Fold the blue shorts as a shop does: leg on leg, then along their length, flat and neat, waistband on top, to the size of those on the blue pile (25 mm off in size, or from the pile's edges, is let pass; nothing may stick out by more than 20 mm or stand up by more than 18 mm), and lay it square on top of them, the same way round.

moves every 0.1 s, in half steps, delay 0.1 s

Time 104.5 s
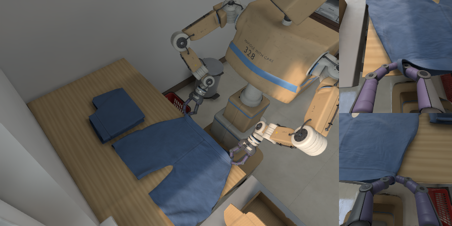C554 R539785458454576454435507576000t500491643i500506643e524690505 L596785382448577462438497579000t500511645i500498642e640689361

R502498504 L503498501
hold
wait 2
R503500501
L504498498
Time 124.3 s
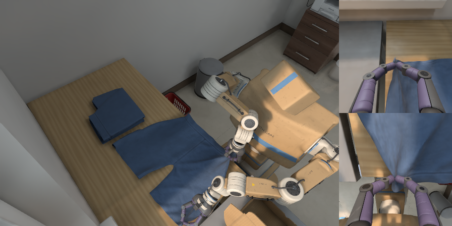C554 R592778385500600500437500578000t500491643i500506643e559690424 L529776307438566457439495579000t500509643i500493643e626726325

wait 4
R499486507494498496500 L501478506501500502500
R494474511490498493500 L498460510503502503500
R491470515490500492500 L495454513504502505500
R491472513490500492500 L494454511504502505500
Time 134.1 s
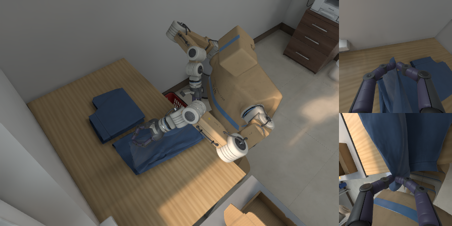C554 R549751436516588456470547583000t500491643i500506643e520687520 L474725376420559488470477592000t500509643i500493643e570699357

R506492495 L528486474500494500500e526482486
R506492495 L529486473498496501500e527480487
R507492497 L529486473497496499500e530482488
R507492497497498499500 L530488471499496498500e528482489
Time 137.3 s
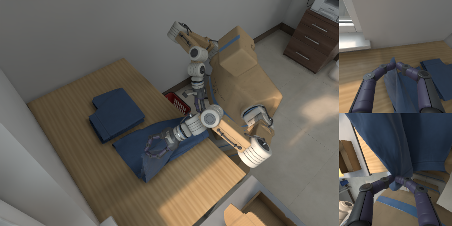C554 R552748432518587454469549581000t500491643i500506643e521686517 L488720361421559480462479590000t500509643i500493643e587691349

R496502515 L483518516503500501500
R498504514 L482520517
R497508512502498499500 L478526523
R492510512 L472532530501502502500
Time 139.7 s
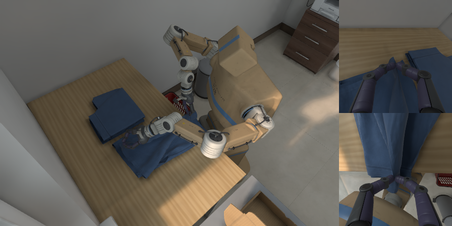C554 R540770449517595475450530581000t500491643i500506643e516693519 L455765397419559493471471591000t500509643i500493643e556713368

R494520511505494502500 L479530532
R496518511505494502500 L479530530500504500500
R496518511504494505500 L479532530
R496520511504492505500 L479532532503504501500
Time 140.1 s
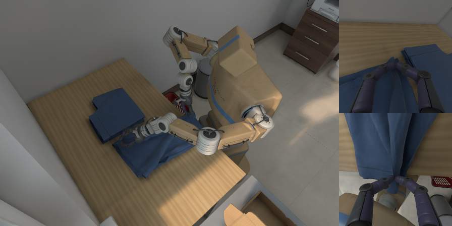C554 R538775451516597480446526580000t500491643i500506643e516694518 L450773403419559496473470591000t500509643i500493643e552718375

R494520511504494505500 L481532531
R493518510504494505500 L482530528501502502500
R498510505503496503500 L491514518
L499502507
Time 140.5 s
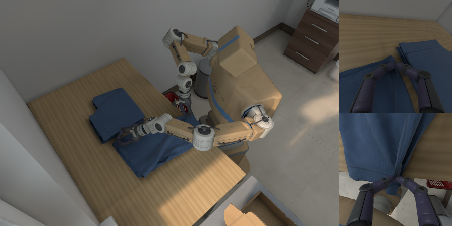C554 R537780453514598483441522578000t500491643i500506643e516695516 L445780409419559498475469591000t500509643i500493643e549724382

hold
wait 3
L502498499
hold
hold
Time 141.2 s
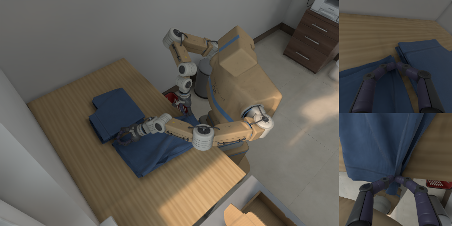C554 R537780453513598484441521578000t500491643i500506643e516696516 L445780409419558498475468591000t500509643i500493643e549725383

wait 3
R500502504501498502500 L499500503
R496508506503498503500 L495504504
R494510507504498505500 L492508506
R494510505505498506500 L492508506
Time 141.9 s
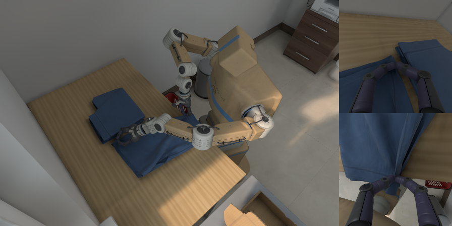C554 R536781453513598485440520578000t500491643i500506643e516696515 L444781410419559498475469591000t500509643i500493643e548725384

R494510507505496506500 L493508508
R496508506504496505500 L494506507
L497502503
R501500502
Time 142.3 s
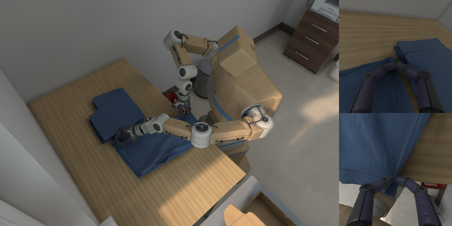C554 R535784455509599489438515577000t500491643i500506643e517696513 L442783411419559498475469591000t500509643i500493643e547727388

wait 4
Rt500525485i500466476 Lt500475485i500535476
Rt500520489i500473483 Lt500480489i500529482
Rt500518491i500475486 Lt500482491i500526485
Rt500513494i500482491 Lt500487494i500519490
R502496499t500502499i500497499 L503494501t500498500i500504499
R502486499t500495502i500508503 L506486499t500506502i500493503
R501474502t500494502i500511503 L509476500t500507502i500491503
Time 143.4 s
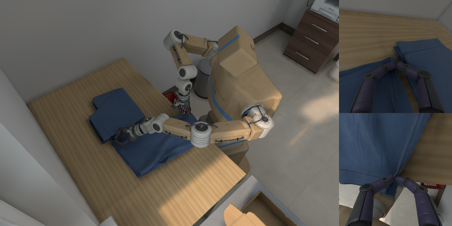C554 R534783455509599489437514577000t500490644i500506643e517696513 L442783411419559498475468591001t500510644i500493644e547728388

R501468502t500493503i500512504 L511468499t500507502i500490503
R501468502t500497501i500506502 L513468499t500503501i500495501
R500468500i500501500 L512468497
R500470500i500499500 L511472499
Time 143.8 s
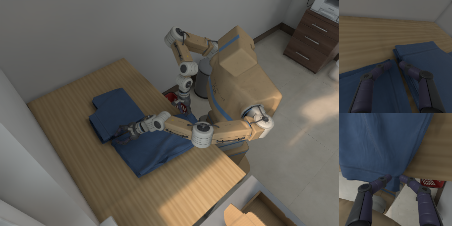C554 R534777455509599489437514577017t500483646i500517647e518692514 L443777411419558498475468591016t500517646i500484647e548724385

R501480502 L509480500
R503492501
hold
hold
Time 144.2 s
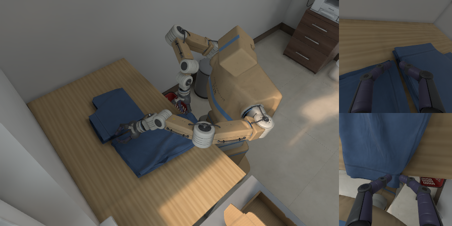C554 R534774455509599489437514577015t500484646i500516647e519690515 L444774411419558498475468591016t500517646i500484646e548721384

R492484510501506502500t500498500i500502500 L520476495501500497500t500503500i500497500
R482472519502510504500t500496500i500503500e508478518 L538456487500498496500t500506500i500494500
R480464523503512505500t500497500i500503500 L547446483499496494500t500506500i500493500
R479466521504512505500t500496500i500504500 L546448485499496494500t500505500
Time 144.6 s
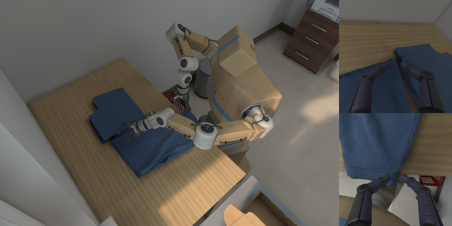C554 R531771457507599489441513580020t500481646i500518647e520688517 L449769409420560497473469591023t500521646i500481646e550718381

R479466521503512503500 L546446485499496494500t500506500i500494500
R479466521502512504500t500496500i500504500 L545448483499496494500t500505500i500495500
R480464523503512505500 L545446483499496494500t500507500i500493500
R480466523503512505500t500497500i500503500 L546448485499496494500
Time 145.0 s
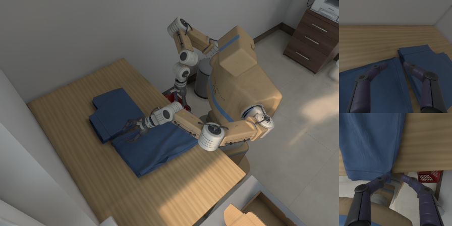C554 R526764461503600491448510585028t500477646i500521647e522684522 L458758405422563495470470591036t500527646i500474647e554710375

R476470524502518504500 L552446485499496494500t500507500i500492500
R474474530499522503500t500498500i500503500 L559446484499498494500
R473476532498524505500e507486534 L560446483498498492500t500507500i500492500
R473474532498524505500t500498500i500503500e515478533 L560446483498498492500e534448487
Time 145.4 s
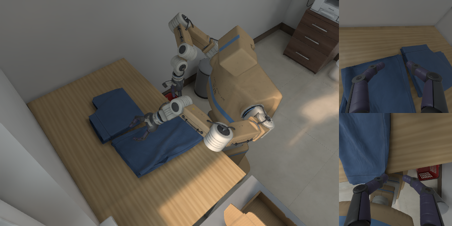C554 R520758467499600491460508591033t500475646i500524647e523681527 L469748402425566493467472590051t500534646i500467647e559702370

R473474532498524505500e514482531 L560444483498498492500t500507500i500493500e542438491
R473474532498522505500t500497500i500503500 L560446483498498492500e546438494
R471474533498524505500t500498500 L562446482500496491500t500507500i500492500e551438496
R473474532497524503500t500497500i500503500 L560446483i500494500e554440497
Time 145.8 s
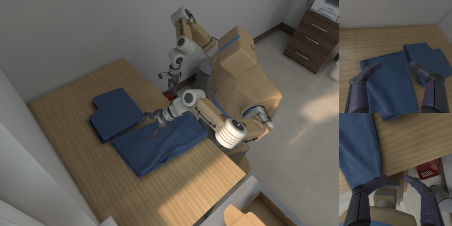C554 R514753473494599489476509597038t500472646i500527647e526677535 L482737398429569492464474590065t500542646i500460647e568690367

R475476531497524503500e511488524 L559446484499498494500t500507500i500492500e557444500
R473474532498524505500t500498500i500502500e519484522 L561444485498498492500e559448504
R473474532498522505500e517486518 L561446485500498491500t500507500i500492500e552462502
R474476530498522505500t500499500 L557450485500498491500
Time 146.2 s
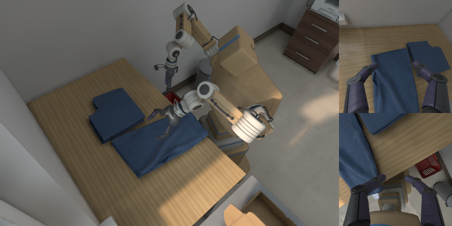C554 R508748480489599489493510599043t500470646i500530647e529674541 L495726395432573490462476589080t500549646i500452647e581677366

R484486518 L535468490t500504500i500496500
R496494506501504502500 L514488496
hold
hold
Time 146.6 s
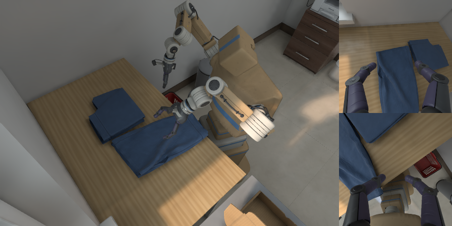C554 R504746483487599489501511599044t500469646i500530647e530673544 L501721393434575490460477589089t500553646i500447647e587674366

hold
hold
L506510499507488497500t500496500i500504500e497496508
L510522498516476492500t500489500i500514500e496494511
L512528497522472490500t500494500i500508500e491500509
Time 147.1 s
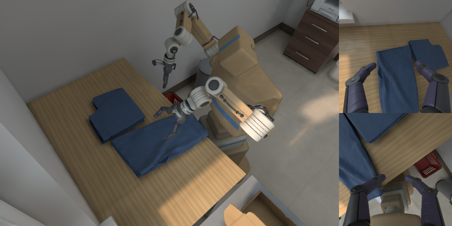C554 R504746483487599489501511599044t500469646i500530647e531673543 L501722393435576489457476587089t500553646i500448647e587673366

L512528497521474488500t500484499i500523498
L512530497521474488500t500502500i500496500e488506503
L512528497520474491500t500502500i500495500e493502503
L512528497520472491500t500504500i500492500e489504501
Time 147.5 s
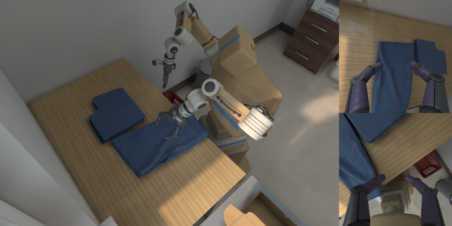C554 R504746483487599489501511599044t500469646i500530647e530673543 L503729392444582490439467572059t500540646i500464646e586674367

L512528497520472491500e486510498
L512530497521474488500
L511528495521474488500i500501500
L514528496522472490500t500494500i500510500e490512493
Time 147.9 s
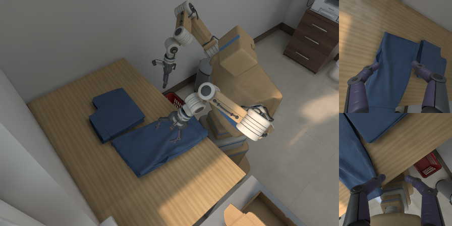C554 R504746483487599489501511599044t500469646i500530647e530673543 L506735391452587492424463553071t500544646i500456646e584675367

L514528496520474491500t500496500i500504500e495508494
L512528497520474491500t500488499i500517498e492510493
L511528495521474488500t500499500i500501500
L511528495521474488500i500498500
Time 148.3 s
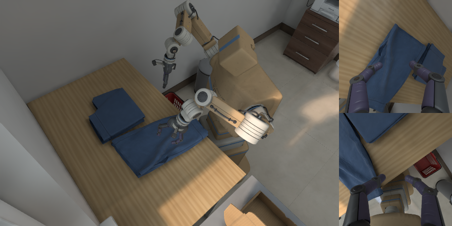C554 R504746483487599489501511599044t500469646i500530647e531673543 L508741390459591496413462533061t500540646i500462646e583677364

L511530495519472489500t500501500i500496501
L510532498515472489500t500499500
L509534500512470488500t500499500
L507536501509470487500t500492499i500513498
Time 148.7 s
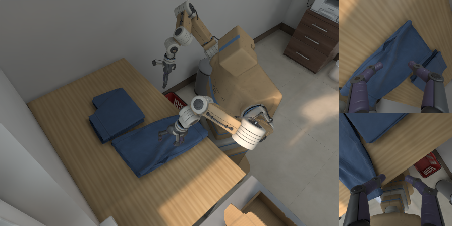C554 R504746483487599489501511599044t500469646i500530647e530673543 L510749389468595503406468506057t500537646i500464646e581682361

L504536500509470487500t500496500i500504500
L504536500509470487500t500489498i500515497
L506534499509472487500t500498501i500499501
L506536499509470487500t500495499i500508499
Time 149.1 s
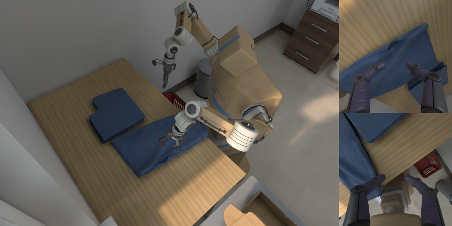C554 R504746483487599489501511599044t500469646i500530647e530673543 L511758389476597504404477483043t500531645i500471646e576686362

L506536499509470487500t500502501i500498501
L506536499509472487500t500500501i500498501
L506536499509470487500t500501501i500498501
L506536499509470487500t500495499i500507499e484518503
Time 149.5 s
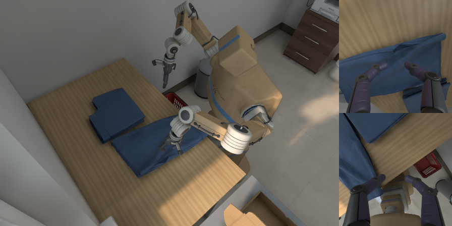C554 R504746483487599489501511599044t500469646i500530647e531673543 L512766389485599507409489461038t500529646i500474646e572691361

L506534499508472490500t500499500i500501500e487510506
L504518500506484493500t500492498i500510497
Lt500501501i500497501
L503498501t500501500
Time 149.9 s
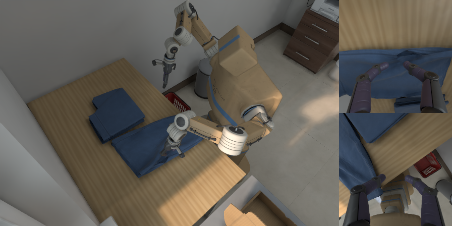C554 R504746483487599489501511599044t500469646i500530647e530673544 L513773388492599510417499444031t500526646i500477646e570693362

hold
L503498501t500499500i500501500
L503508501502496499500t500493499i500509498
L503520501503494497500t500496500i500504500
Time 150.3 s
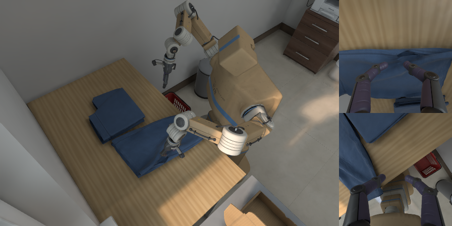C554 R504746483487599489501511599044t500469646i500530647e530673544 L513773388492599511417499444034t500526646i500475647e569694361

L502524499505492496500t500494498i500510497
L502524499505492496500t500485495i500522492
L504524498505492496500t500497500i500505499
L504524498505494496500t500488496i500517493
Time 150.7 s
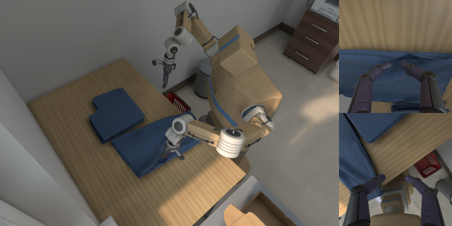C554 R504746483487599489501511599044t500469646i500530647e530673544 L513778388494599513420504439013t500517644i500487644e568697360

L503520501503496497500t500507503i500488505
L503514501t500505503
L503510501
L503510501i500494502
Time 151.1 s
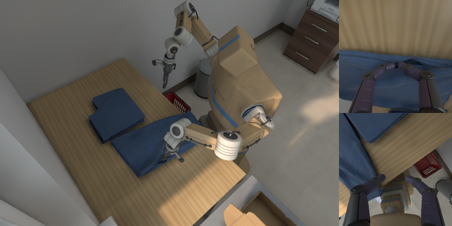C554 R504746483487599489501511599044t500469646i500530647e530673544 L513783388497599515423507437011t500516645i500488645e567700360

Lt500501500
hold
Lt500499500
L503498501t500492498i500510497
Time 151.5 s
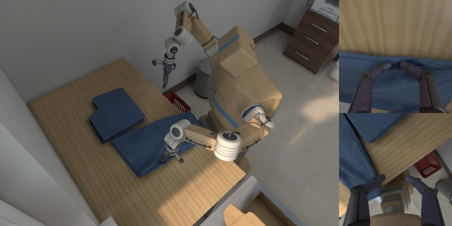C554 R504746483487599489501511599044t500469646i500530647e530673544 L513785388497599515423507437018t500518646i500483646e566701359

Lt500485494i500521491
Lt500480491i500529486
Lt500486494i500520490
L503498503t500492497i500511495
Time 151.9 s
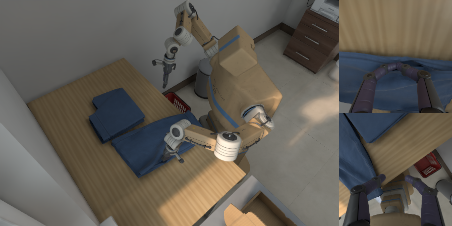C554 R504746483487599489501511599044t500469646i500530647e530673544 L514785388497599515423507437000t500507642i500496641e566701359

Lt500491497i500512495
L503498503t500487494i500518491
Lt500483491i500523487
L503498503t500477486i500530479
Lt500476485i500532477
